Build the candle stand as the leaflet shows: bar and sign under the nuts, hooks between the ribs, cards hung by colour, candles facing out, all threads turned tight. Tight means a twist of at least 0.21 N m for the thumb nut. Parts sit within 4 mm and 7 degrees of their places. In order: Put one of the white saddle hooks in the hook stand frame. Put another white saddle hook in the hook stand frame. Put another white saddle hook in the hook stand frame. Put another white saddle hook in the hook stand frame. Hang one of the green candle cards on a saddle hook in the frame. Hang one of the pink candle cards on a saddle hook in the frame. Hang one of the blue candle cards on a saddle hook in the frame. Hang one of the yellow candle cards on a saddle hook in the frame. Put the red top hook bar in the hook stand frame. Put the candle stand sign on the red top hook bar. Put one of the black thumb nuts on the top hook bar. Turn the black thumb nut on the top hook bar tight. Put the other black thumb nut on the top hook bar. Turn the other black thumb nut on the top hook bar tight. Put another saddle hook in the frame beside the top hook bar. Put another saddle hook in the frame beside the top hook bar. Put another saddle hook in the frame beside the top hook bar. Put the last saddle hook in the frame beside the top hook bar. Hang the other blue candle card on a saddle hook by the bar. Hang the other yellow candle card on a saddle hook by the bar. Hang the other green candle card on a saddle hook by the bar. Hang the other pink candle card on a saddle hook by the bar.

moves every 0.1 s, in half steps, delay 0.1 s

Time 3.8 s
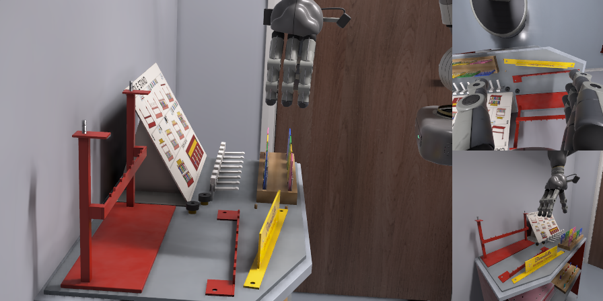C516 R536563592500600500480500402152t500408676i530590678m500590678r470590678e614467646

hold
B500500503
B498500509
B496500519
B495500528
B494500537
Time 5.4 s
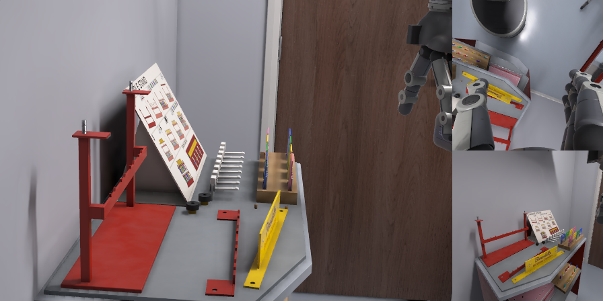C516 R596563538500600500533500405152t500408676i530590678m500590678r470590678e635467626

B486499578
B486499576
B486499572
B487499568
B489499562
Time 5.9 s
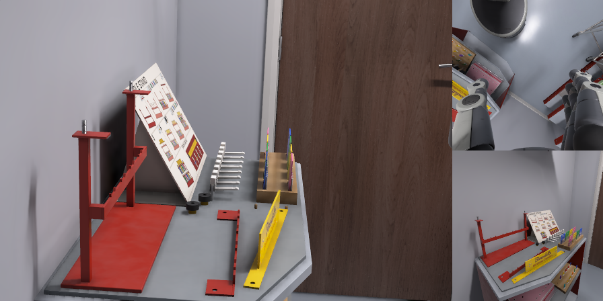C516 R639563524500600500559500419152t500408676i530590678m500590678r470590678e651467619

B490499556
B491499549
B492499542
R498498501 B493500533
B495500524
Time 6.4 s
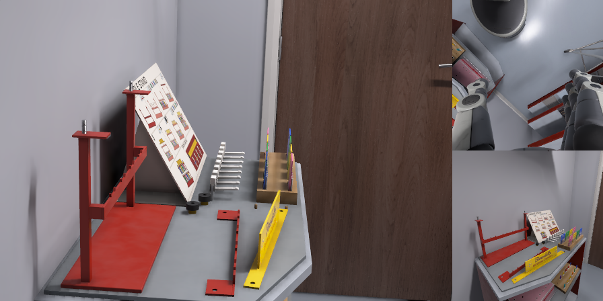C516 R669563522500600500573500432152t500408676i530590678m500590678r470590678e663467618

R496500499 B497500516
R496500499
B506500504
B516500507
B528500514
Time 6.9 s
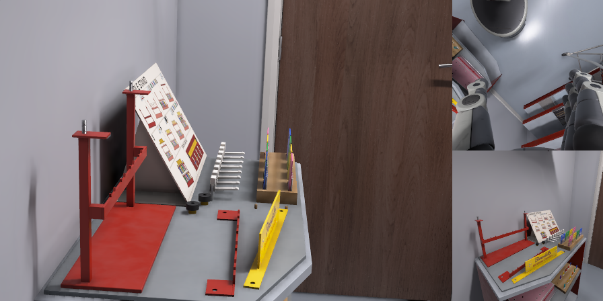C516 R674562522500600500576500435152t500408676i530590678m500590678r470590678e665467617

B539500520
B548501525
R500502498 B555501528
B560501529
B563502531
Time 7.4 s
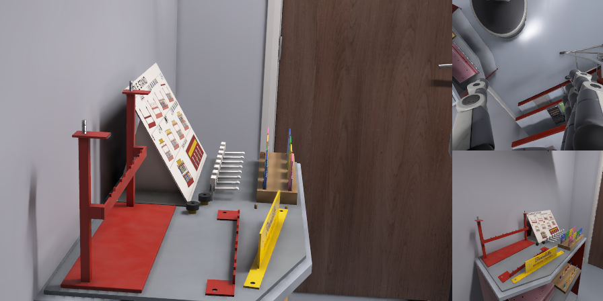C516 R670562502500600500581500442152t500408676i530590678m500590678r470590678e655467598

B564502532
B562502528
B557501526
B550501524
B542501521
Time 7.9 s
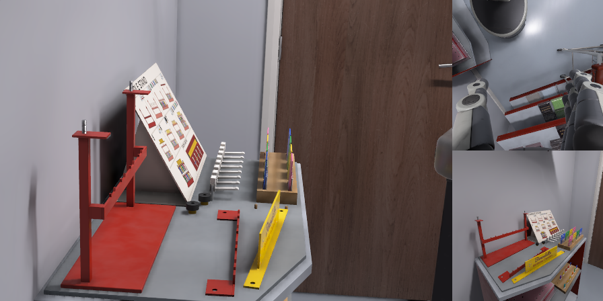C516 R667563474500600500587500451152t500408676i530590678m500590678r470590678e641467568

B532501516
R500498502 B520500509
B508500502
B502500495
B500500486
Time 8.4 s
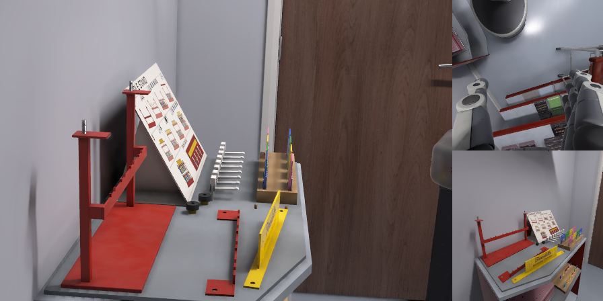C516 R667563464500600500589500455152t500408676i530590678m500590678r470590678e636467554

B501500475
R496502499 B502500466
B503500457
B503500449
R498498500 B503500442
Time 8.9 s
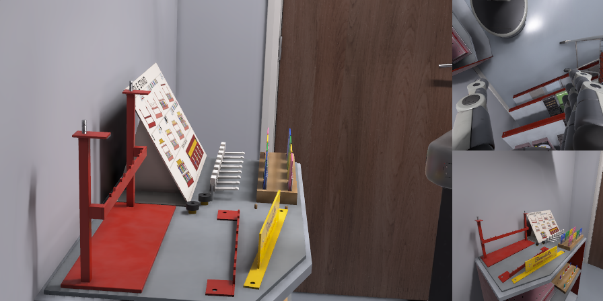C516 R650563461500600500583500444152t500408676i530590678m500590678r470590678e631467554

B504500435
R498500501 B505500430
B505500426
B504500423
B504500421
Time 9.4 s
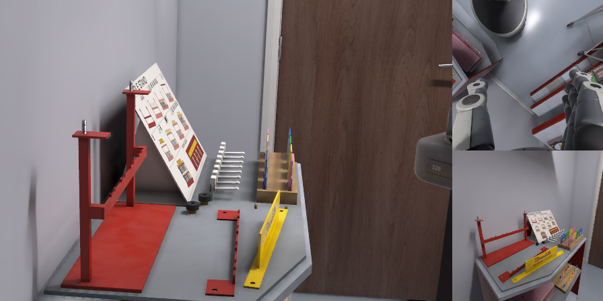C516 R612563463500600500566500425152t500408676i530590678m500590678r470590678e619467558

B505500422
B505500423
B505500425
B504500429
B504500434
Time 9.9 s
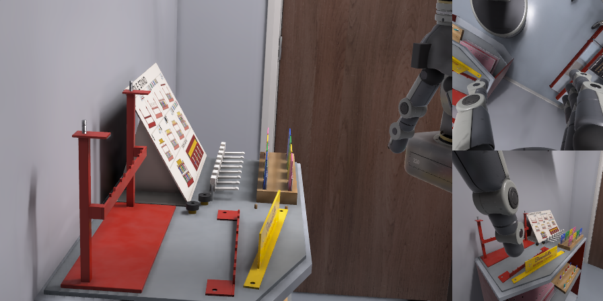C516 R576563474500600500543500410152t500408676i530590678m500590678r470590678e606467565

B504500440
B503500447
B503500455
B502500465
B502500474
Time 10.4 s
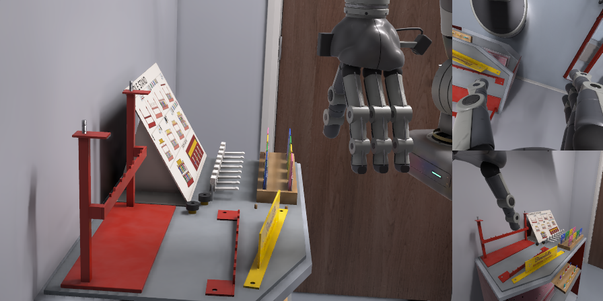C516 R548563492500600500521500402152t500408676i530590678m500590678r470590678e599467572

R502500499 B501500484
hold
R502498499
hold
R500500500
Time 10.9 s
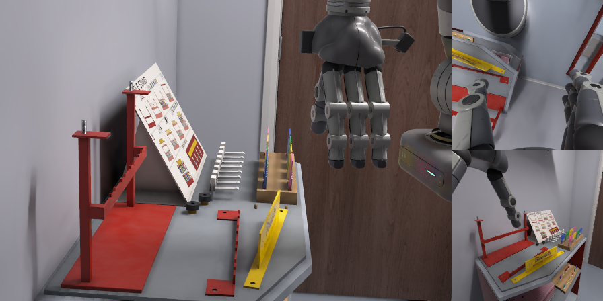C516 R544562496500600500517500401152t500408676i530590678m500590678r470590678e598467574

hold
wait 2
R500496500
R500488500e500488500
R500476500e500474500
R500464500e500464500
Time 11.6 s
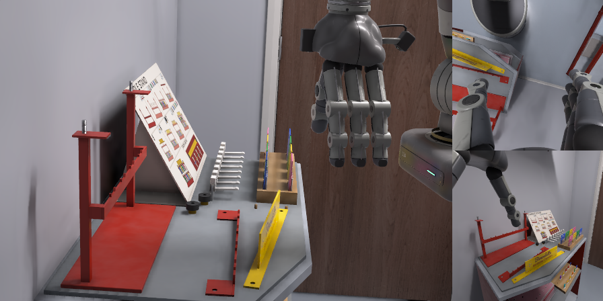C516 R544562495500600500517500401152t500408676i530590678m500590678r470590678e598466574

R500454502e502460500
R500448502e503458503
R502454500e502460500
R500460500e500460500
R500462500e498460500
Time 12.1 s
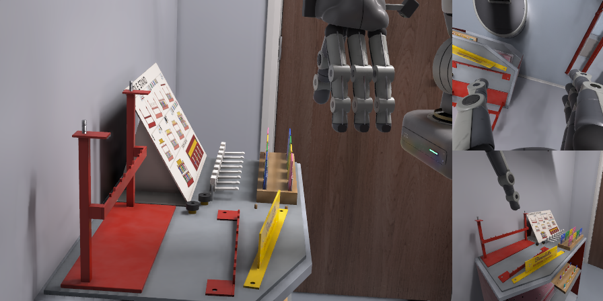C516 R544549496500600500517500401152t500408676i530590678m500590678r470590678e598456575

R500460500e498460500
R500460500e500460500
R500460500e500460500
R500460500e500460500
R500462502e500460500
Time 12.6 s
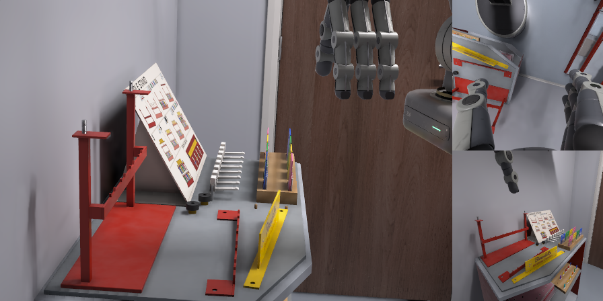C516 R544538495500600500517500401152t500408676i530590678m500590678r470590678e598444575

R500462502e500460500
R500460500e500460500
R500460500e500460500
R500464500e498460500
R500474500e496462499
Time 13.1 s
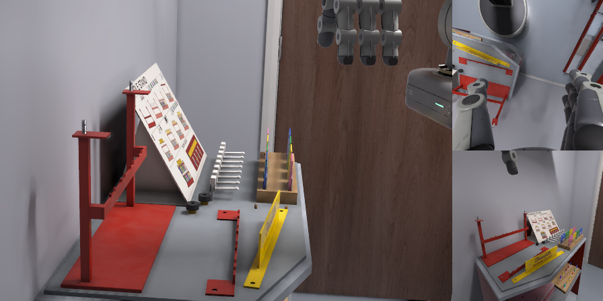C516 R544527496500600500517500401152t500408676i530590678m500590678r470590678e598433575

R500486500e496476499
hold
hold
hold
hold
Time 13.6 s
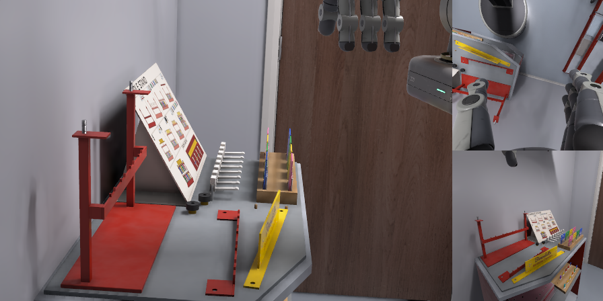C516 R544523495500600500517500401152t500408676i530590678m500590678r470590678e597428574

hold
Ri500502499r500502499
Ri500511495r500511495
Ri500517491r500517491
Ri500523487r500523487
Ri500521487r500521487
Ri500519487r500519487
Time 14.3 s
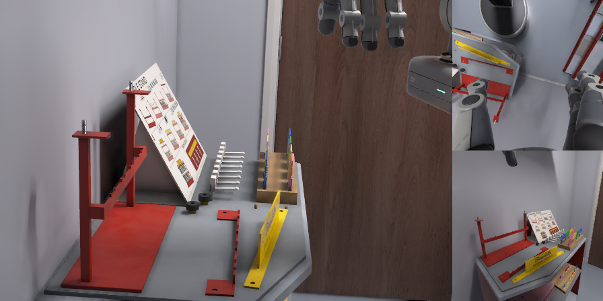C516 R544523495500600500517500401152t500408676i530606670m500590678r470606670e597428574

hold
hold
Ri500502498r500502498
Rt500493496i500496503m500500499r500496503
Rt500498498i500489509m500487504r500489509
Rt500519507i500492506r500492506
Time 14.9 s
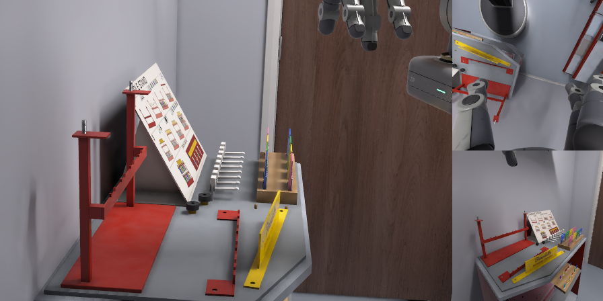C516 R544523495500600500517500401152t500406675i530621660m500590678r470621660e597428574

Rt500519508i500497502m500487504r500497502
Rt500519507m500487503
Rt500520506i500504497m500487503r500504497
Rt500518504m500487502
Rt500516503m500487502
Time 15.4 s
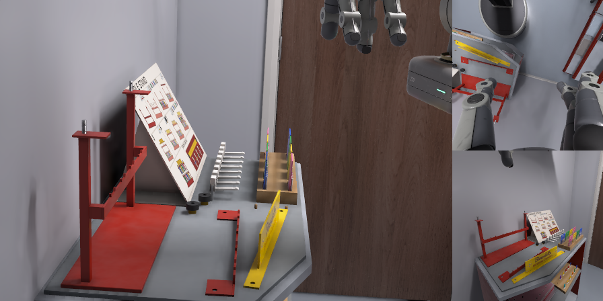C516 R544523495500600500517500401123t500425682i530609669m500571683r470609669e597428574

Rt500511502i500504497m500487502r500504497
Rt500509501m500487501
Rt500508500m500487500
Rm500487500
Rt500507500m500487500
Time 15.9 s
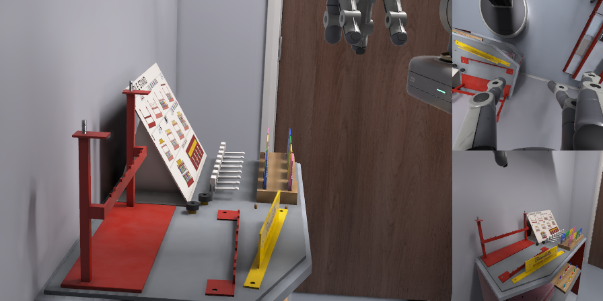C516 R544523495500600500517500401086t500442686i530611668m500551686r470611668e597428574

R498502508500506500500t500508499m500487499
R496508517502516500500t500508499
R491516535504534501500t500507499i500503498m500494499r500503498
R484524554504554501500t500508498m500495498
R480532573506570501500t500508498
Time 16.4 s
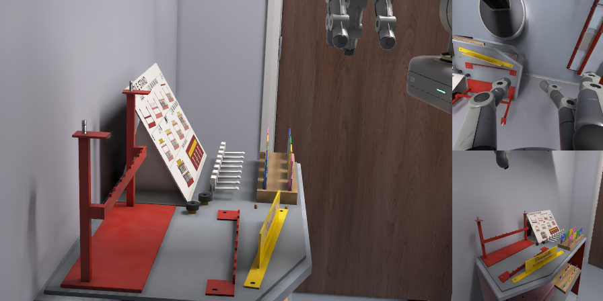C516 R543525498500600501508501400061t500452685i530611668m500536685r470611668e598428575

R474540586508582502500t500507498i500500499m500496499r500500499
R475544593507588504500t500507497i500499501m500496498r500499501
R475542593509590506500t500507497i500497502m500496498r500497502
R475542593509590506500t500508497i500493504r500493504
R473542592508590508500t500508497i500495503m500497498r500495503
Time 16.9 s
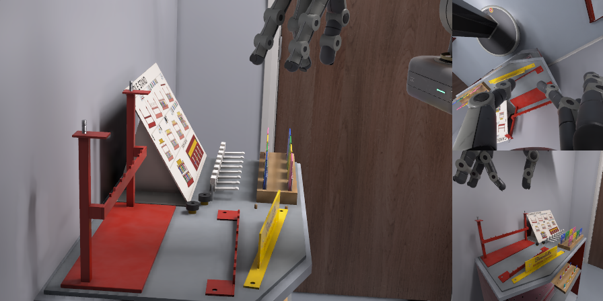C516 R536536523500600508431506427042t500464681i530612667m500529682r470612667e601426579

R473542592510590511500t500508496i500496502m500496498r500496502
R473542592510590511500t500507496i500495502r500495502
R475544593509590513500m500497498
R473544592511590515500i500495503r500495503
R473542592510588517500i500494503r500494503
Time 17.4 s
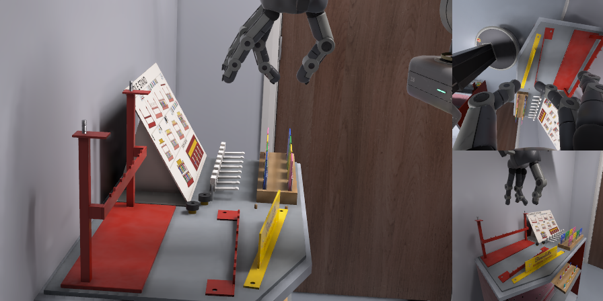C516 R529548549502599515400500507026t500474676i530602672m500524679r470602672e599427581

R475542593510588517500
R475544593510588519500i500497501r500497501
R473544592509588521500i500497501r500497501
R473542592511588521500i500497501r500497501
R473542592511588523500i500497501r500497501
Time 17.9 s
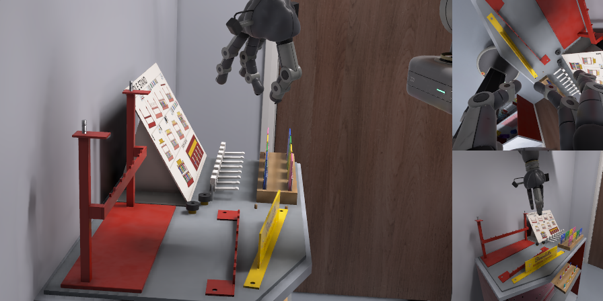C516 R521560575502597523441483579024t500475676i530597675m500523678r470597675e592429582

R473544590510588525500i500497501r500497501
R473544590512586526500i500497501r500497501
R473542590512586528500
R471542590511586530500i500497500r500497500
R473544592511586532500
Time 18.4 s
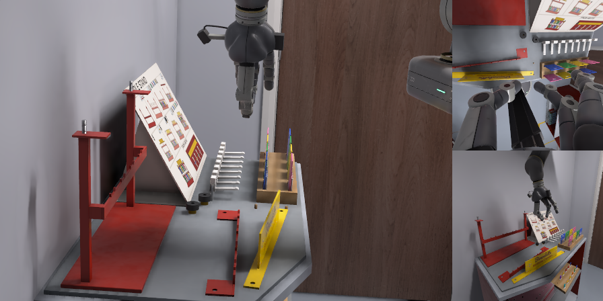C516 R514573601503595530525470592024t500475676i530592677m500523678r470592677e579434580

R473544592513584532500i500497500r500497500
R471542592513584532500i500496501r500496501
R471542590512584534500i500495501r500495501
R472548586510578533500i500495501r500495501e438556474
R474556578511570532500i500496501r500496501e434570461
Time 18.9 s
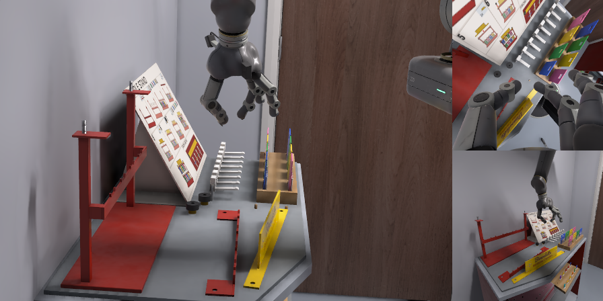C516 R506585627503593538591481538024t500475676i530587677m500523678r470587677e563445576

R477568560508554525500i500496501r500496501e433582454
R478580538506534516500i500496500r500496500e436590457
R481588518504516509500i500497500r500497500e443592463
R484590506e451590467
R488578499501500502500e464576472
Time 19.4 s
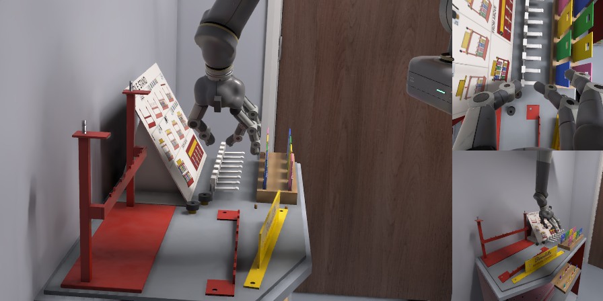C516 R500605641504591542600499493024t500475676i530580678m500523678r470580678e545468566

R492560498e476558482
R497536497e488534491
R498514500e497510497
Re498504500
hold
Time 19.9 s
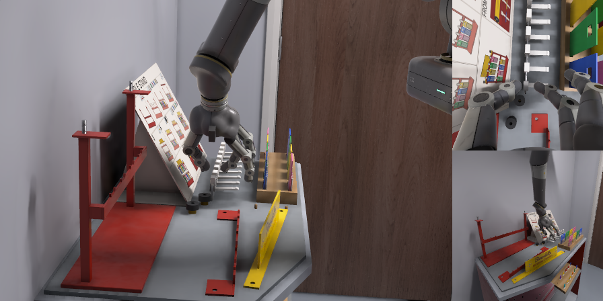C516 R498618642503590543600500493024t500475676i530580678m500523678r470580678e539482562

R500500498
hold
hold
hold
R500516498
R500530498498498500500
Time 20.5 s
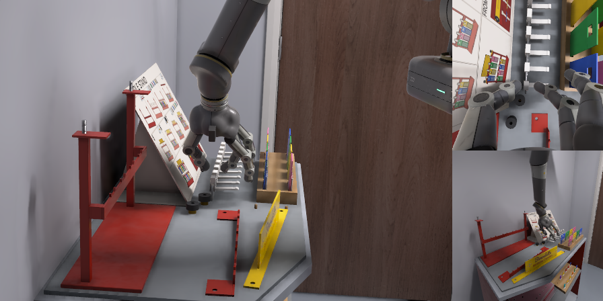C516 R498619641503591542600500493024t500475676i530580678m500523678r470580678e539482562

R500534500
R500530500
R500518498e495518495
hold
R500500500
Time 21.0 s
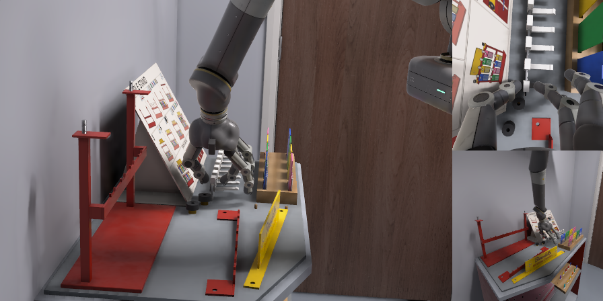C516 R498626641503591542600500494024t500475676i530580678m500523678r470580678e536488562

hold
Rt500506500m500495501
hold
Rm500494500
Rm500493499
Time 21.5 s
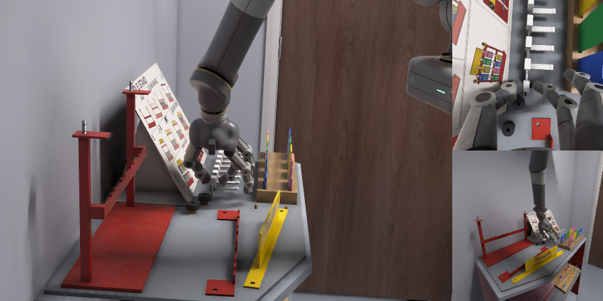C516 R498626641503591542600500494016t500479676i530580678m500519679r470580678e536488562

Rt500503500
Rt500504500
Rt500505500m500498500
Rt500505500
Rt500505499m500497500
Rm500496499
Rt500503497m500495498
Rm500494498
Rt500502496m500493497
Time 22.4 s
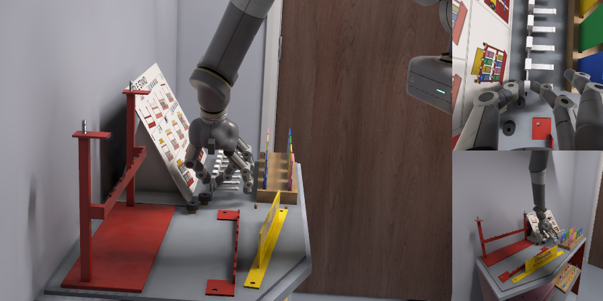C516 R498626641503591542600500494008t500482677i530580678m500513679r470580678e537488562

R502498500
R502486500
R500472500
R500464500
R500466500
R500482500
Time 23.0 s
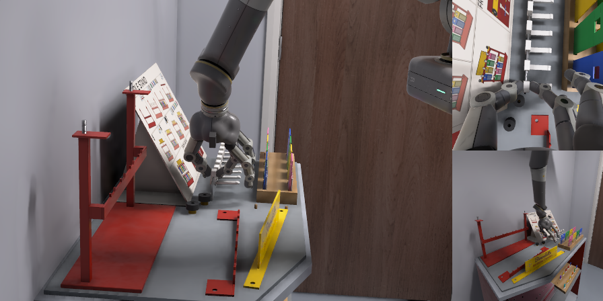C516 R498621641503591542600500494008t500480674i530580678m500512678r470580678e538484562

hold
hold
R497486495
R493468486500502498500
R489448470
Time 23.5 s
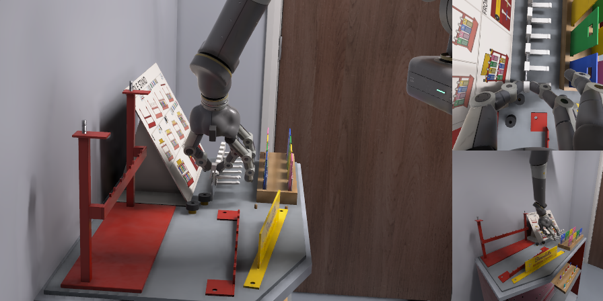C516 R498617641503591542600500494008t500480674i530580678m500512678r470580678e540482561

R482434456501504496500
R476428440499504496500
R470432429499502496500
R464444421e531486458
R459456416e524496463
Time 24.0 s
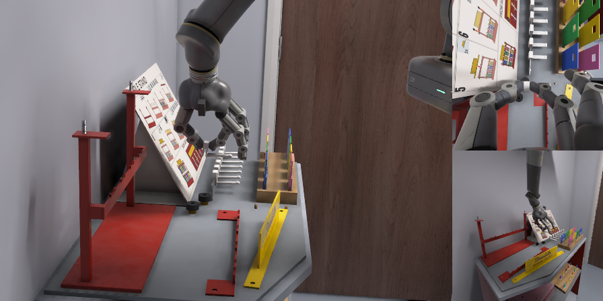C516 R494602629506591541600497492008t500480674i530580678m500512678r470580678e548475550

R452464420e515508467
R444472426e504518476
R432482442e488530491
R424490456e476538504
R422496472e465544516
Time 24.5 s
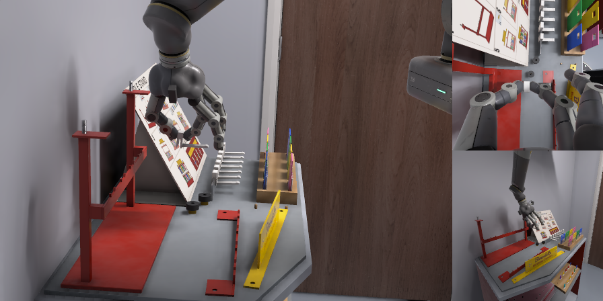C516 R480591607507591541600496491008t500480674i530580678m500512678r470580678e551478542

R426502483500500500500e464546522
R442504492
R460502494
R480500497
hold
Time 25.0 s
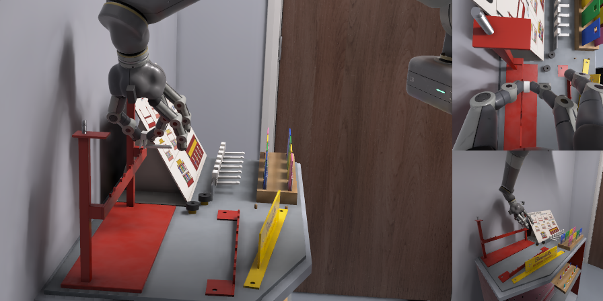C516 R461590601508590542599496491008t500480674i530580678m500512678r470580678e543489547

hold
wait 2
R500500500
hold
hold
R498510501499502496500
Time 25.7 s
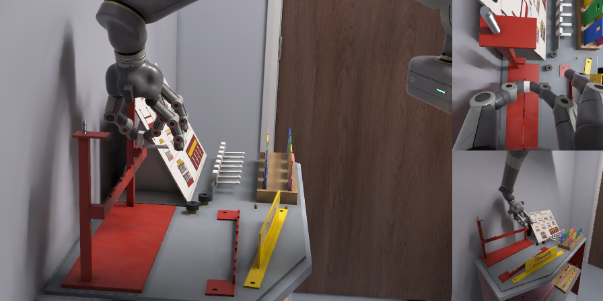C516 R460591601507591542600496491008t500480674i530580678m500512678r470580678e543489547

R496520501498504491500
R496526501
R500524502
R500524500
R500524500
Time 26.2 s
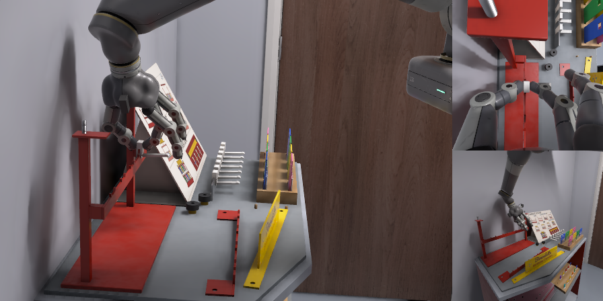C516 R460596601512591541599492489008t500480674i530580678m500512678r470580678e539494550

R500518500
hold
hold
hold
hold
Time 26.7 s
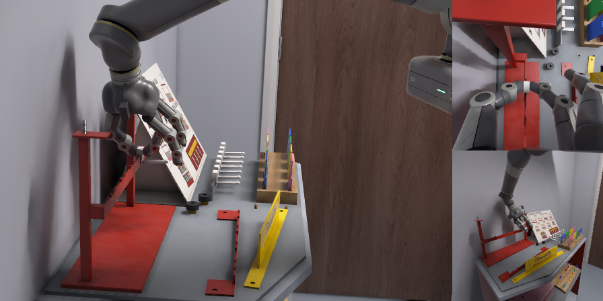C516 R460599601511591541599492490008t500480674i530580678m500512678r470580678e539496550

Rt500496500m500505499
Rt500494500
Rt500493500m500505499
Rt500496500m500507500
Rt500500501m500507501
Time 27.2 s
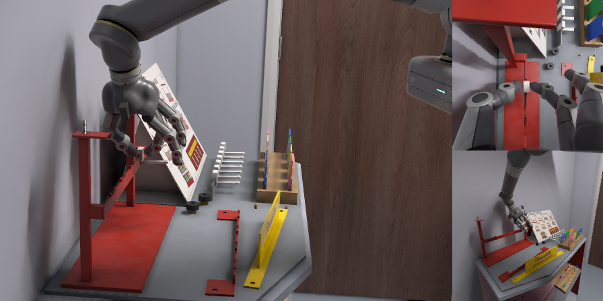C516 R460599601511591541599492490018t500475674i530580678m500516677r470580678e539496550

hold
Rm500503501
Rt500501501
Rt500500501
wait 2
R500482500
R502466500
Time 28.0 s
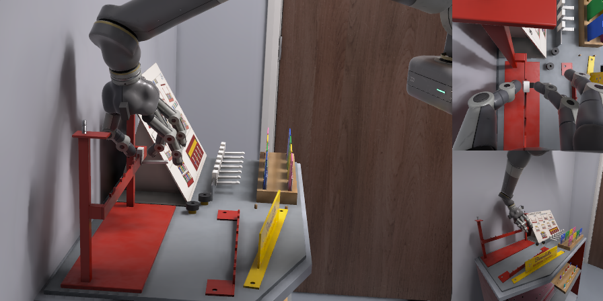C516 R460599601511591541599492490024t500475676i530580678m500522678r470580678e539496550

R510464500
R521470499
R540480496
R559492496
R571496503498500500500
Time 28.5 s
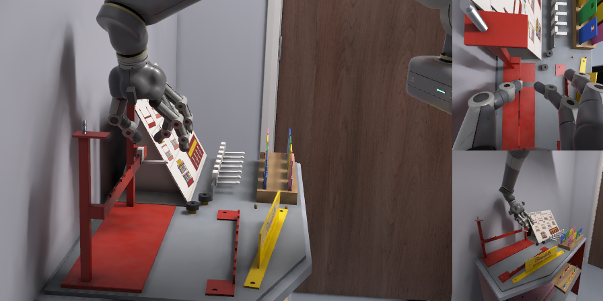C516 R463591601511591541599492490024t500475676i530580678m500522678r470580678e543488547

R573496514
R561498536498500500500
R547502557496500501500
R531504580493500502500
R523506597491500502500e482470565
